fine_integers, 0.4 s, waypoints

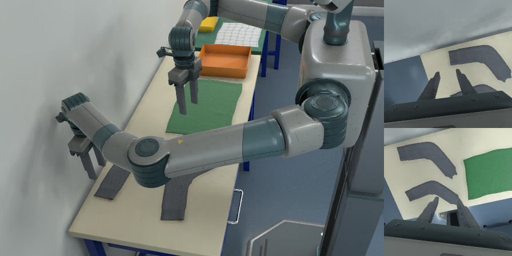R 497 -33 1118, -1 0 -100, -37 -93 1, 60. L 753 232 1023, -1 0 -100, -10 -100 0, 52. Base. Camera 180 1031 1949, 22 -73 -64, -97 -23 -6
49675,-3281,111806,30819,-5877,-122,5960,75342,23158,102334,31347,-1525,-141,5161,0,0,0

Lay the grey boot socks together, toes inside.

57549,-7470,101104,27984,-14337,-87,3460,78058,19836,96842,31377,-1664,-39,3461,19,0,0
